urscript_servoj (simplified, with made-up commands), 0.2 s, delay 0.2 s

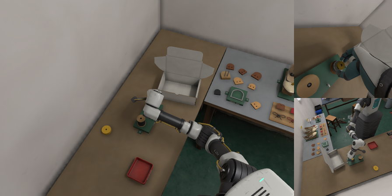R joints 21 44 86 10 -89 64, 463 -595 891, 1 1 -100, 34 -94 0, 37, tips 14 20 124, 24 72 126, 6 73 126, -10 40 65, -21 39 58. Torso joints 325. Base. Camera 204 145 2051, 21 -54 -82, -95 -30 -4
servoj([0.3646, 0.7705, 1.5005, 0.1696, -1.5460, 1.1091])
rq_move(156)
set_thumb([0.014, 0.020, 0.124])
set_index([0.024, 0.072, 0.126])
set_middle([0.006, 0.073, 0.126])
set_ring([-0.010, 0.040, 0.065])
set_little([-0.021, 0.039, 0.058])
set_torso([0.325])
set_base([0.000, 0.000, 0.0000])

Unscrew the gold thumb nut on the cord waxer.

servoj([0.7543, 0.5346, 1.0131, -0.2540, -1.8499, 1.6023])
set_thumb([0.015, 0.021, 0.124])
set_index([0.024, 0.071, 0.126])
set_ring([-0.010, 0.040, 0.066])
set_little([-0.021, 0.039, 0.059])
set_base([0.000, 0.000, 0.0003])
